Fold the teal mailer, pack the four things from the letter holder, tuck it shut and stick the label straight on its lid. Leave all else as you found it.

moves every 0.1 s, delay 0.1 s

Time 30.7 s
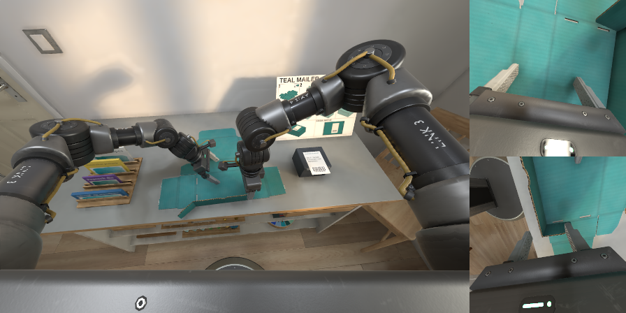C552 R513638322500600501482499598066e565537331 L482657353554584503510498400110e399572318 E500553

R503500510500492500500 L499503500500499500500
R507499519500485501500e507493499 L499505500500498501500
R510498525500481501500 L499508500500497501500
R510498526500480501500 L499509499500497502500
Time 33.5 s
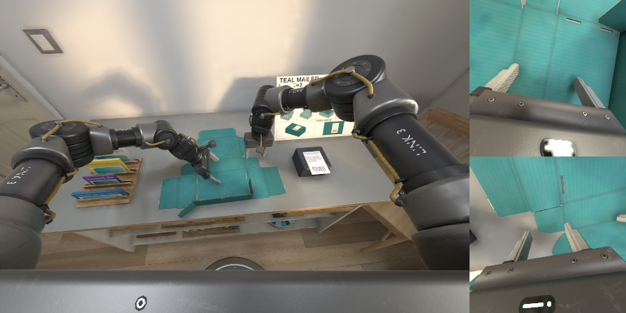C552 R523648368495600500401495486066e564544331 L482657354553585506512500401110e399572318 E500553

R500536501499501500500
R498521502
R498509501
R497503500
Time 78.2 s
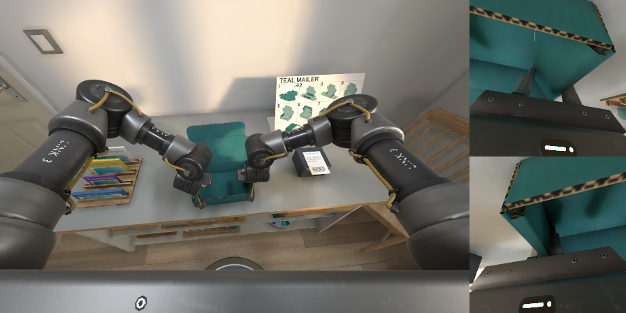C552 R515657346495590543401501486009e571563329 L464652339492586550401500486048e427556330 E500553

L500502502499500500503
hold
hold
L499502501500499500497
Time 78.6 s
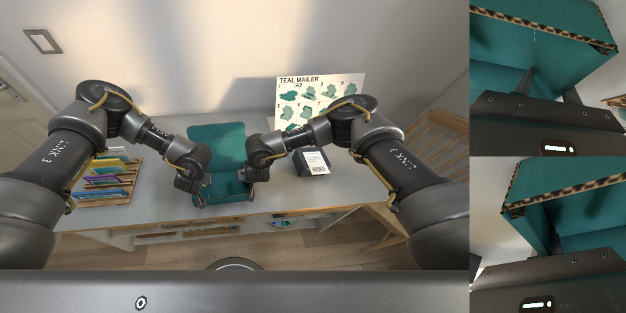C552 R515657346495590543401501486009e571563329 L465652339493586550401500486051e427556330 E500553

hold
hold
hold
L495503501500500500460
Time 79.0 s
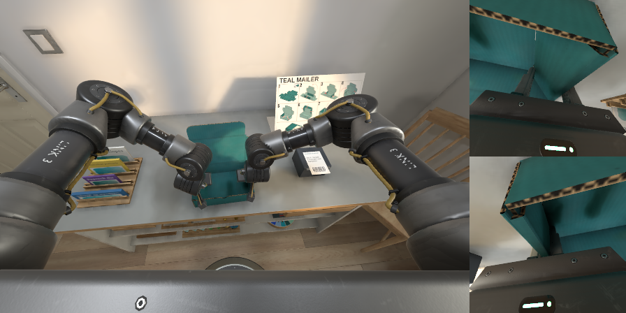C552 R515657346495590543401501486009e571563329 L464652339492586550401500486049e427556330 E500553

L491505500500500500490
L492506500500500500490
L493507500499500500490
L493505501499499501466
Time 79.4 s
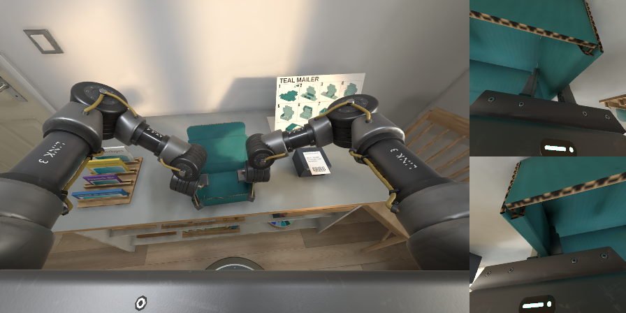C552 R515657346495590543401501486009e571563329 L462653339493586550401500487038e424556329 E500553

L494503501
L495506500500500501500
L498510500
hold
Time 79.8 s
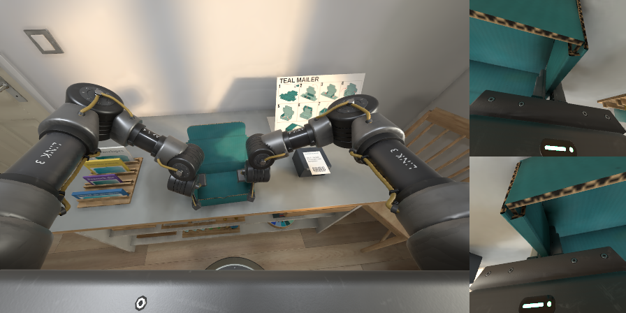C552 R516657346495590543401501486009e572563330 L460653339493586550401500486009e422557329 E500553

hold
R498502501502500500521 L502510501499500500497
R498501501 L502511501
R498500501 L502516501
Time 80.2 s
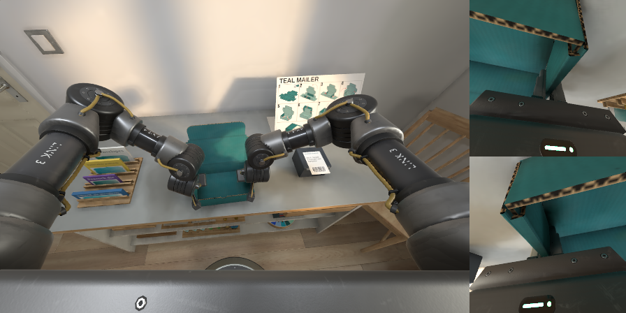C552 R515657346495590543401501486009e571563330 L460653339492586550401499486009e421557329 E500553

L502521501500500500508
L502524501
R500502503 L500518501500500499508
L499519502
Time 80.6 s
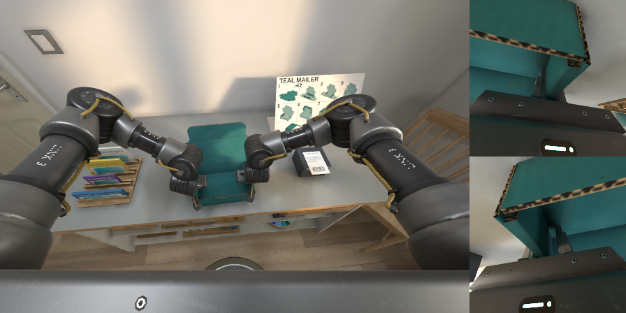C552 R515657346495589544401501486030e570563330 L460657339493588547401499486010e420559329 E500553

L499518503
L499518504
L499517504
hold
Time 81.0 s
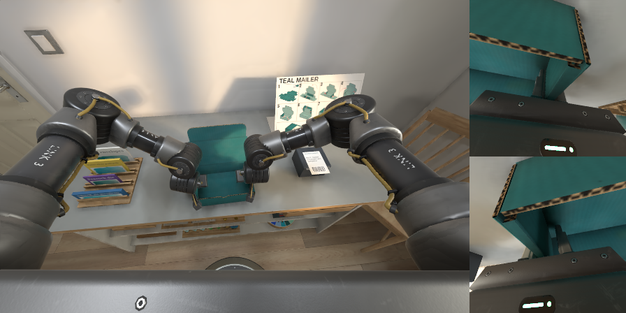C552 R515657346495589545401501486030e570563330 L460657338493589545401500486010e419559329 E500553

hold
R502487501504500501500 L499508505507500501522
R503471498506500502500 L499498504e513501502
R503456489505500502500e492460506 L499485502e516490504
R503453480501501501500e479443506 L500470497507499501500e521478506
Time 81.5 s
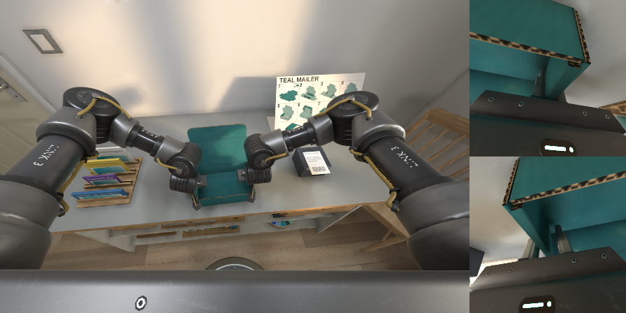C552 R515652345494588548401501486030e571560329 L461657337494589544401500487010e419558328 E500553

R502463479497505502500e479447503 L502458485e536458508
R501478484493510504500e492465500 L500453479502499500500e545440506
R501491490490514506500 L490459483500494499500e525443501
R501496494488515508500 L479470491497489497500
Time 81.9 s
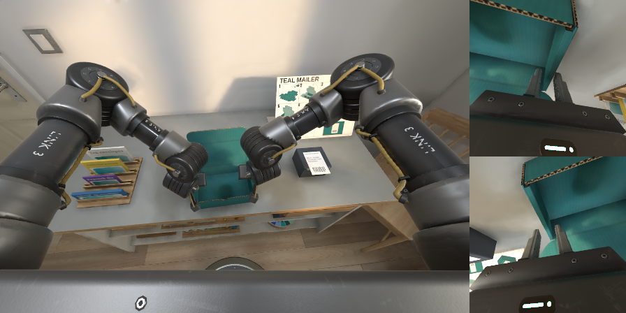C552 R517637338493588546400496492030e566542331 L462643333494587549401501486032e431544331 E500553

R499497496488516508500 L470479498495484495500
R496497495488516508500 L464483501494483493500
R496496494488515508500 L463484502494482493500
R498496494489515508500 L465484501494482493500e436487481
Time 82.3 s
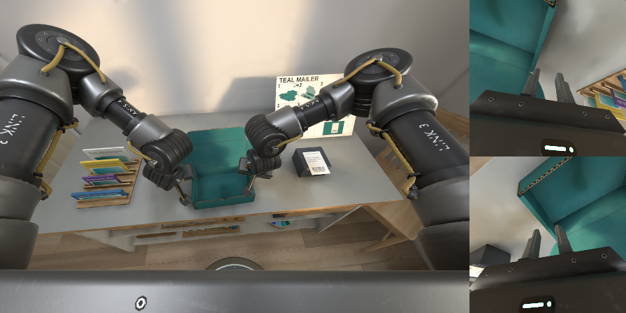C552 R516636336492593535402487512030e571540330 L452633330491589544404505471032e419531327 E500553

R499496494489515508500 L467484502494483493500e437489476
R499497494489515508500 L467485502494483493500e441489473
R498497495488515508500 L466485503494483493500e448488471
R497496494488515508500e519510497 L465484503494482492500e452490468
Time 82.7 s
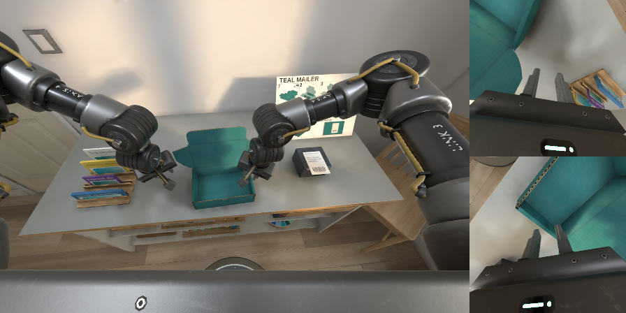C552 R515634333487597521410480538030e578541330 L437626331491594533417511446032e395525319 E500553

R497497493489516508500 L465486504494482493500e454492467
R497499493489516508500 L464487506494482493500e457497466
R495501492489516508500 L462491511494483493500e462500467
R494502491489515508500 L459494516494483493500e465509469
